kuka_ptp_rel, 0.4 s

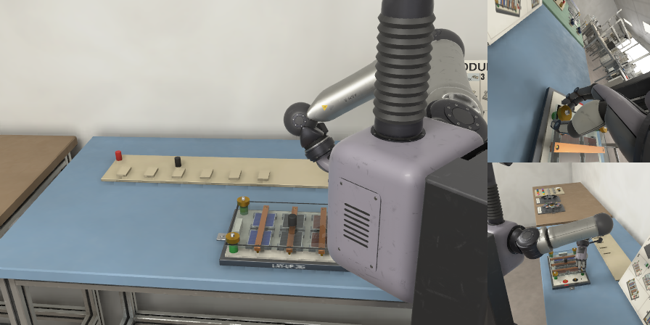R joints 116 57 43 113 115 95 31, 328 -246 53, -3 -1 -100, -97 -24 3, 32, tips 15 16 105, 20 61 105, 5 61 105, -9 34 55. Torso joints 793. Base. Camera -354 597 694, 69 -57 -45, -66 -75 -5

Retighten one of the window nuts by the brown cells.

PTP_REL {A1 0.19, A2 0.08, A3 0.03, A4 0.81, A5 0.17, A6 -0.14, A7 0.69}
GRIP(16.8)
SET_thumb({thumb_x 6.2, thumb_y 0.5, thumb_z 0.8})
SET_index({index_x 0.4, index_y 0.7, index_z 0.1})
SET_middle({middle_x 0.0, middle_y 3.3, middle_z 0.3})
